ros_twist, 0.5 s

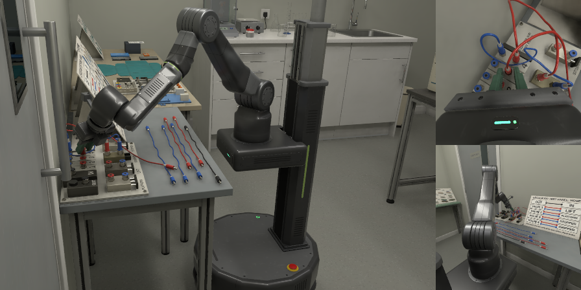R 693 218 74, 36 -51 -78, -81 -58 0, 24. Base. Camera 651 1490 590, -27 -89 -38, -96 28 4

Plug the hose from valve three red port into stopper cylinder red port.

twist: {linear: {x: -0.031, y: 0.039, z: 0.064}, angular: {x: 0.00, y: 0.00, z: 0.00}}
gripper: {position: 0.023}
cmd_vel: {linear: {x: 0.000, y: 0.000}, angular: {z: 0.000}}
